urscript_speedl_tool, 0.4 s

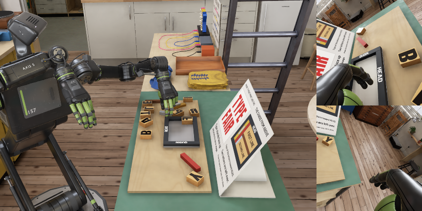R -275 563 986, 0 100 0, 65 0 -76, 96, tips 15 -12 123, 21 106 124, 4 106 125, -13 107 122, -28 104 102. L 11 739 1330, 2 100 -1, -32 1 95, 57, tips 15 -11 124, 24 -83 126, 7 -83 125, -10 -40 66, -21 -39 59. Base. Camera 828, -1 47 88, 100 3 0

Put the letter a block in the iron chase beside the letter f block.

speedl(in_tool([0.000, 0.000, 0.000, 0.00, 0.00, 0.00]), a=5) # right
rq_move(0) # right
set_thumb([0.000, 0.000, 0.000]) # right
set_index([0.000, 0.000, 0.000]) # right
set_middle([0.000, 0.000, 0.000]) # right
set_ring([0.000, 0.000, 0.000]) # right
set_little([0.000, 0.000, 0.000]) # right
speedl(in_tool([0.111, 0.039, 0.007, -0.01, 0.02, 1.42]), a=5) # left
rq_move(104) # left
set_thumb([0.000, 0.000, 0.000]) # left
set_index([0.000, 0.000, 0.000]) # left
set_middle([0.000, 0.000, 0.000]) # left
set_ring([0.000, 0.000, 0.000]) # left
set_little([0.000, 0.000, 0.000]) # left
set_base([0.000, 0.000, 0.000])
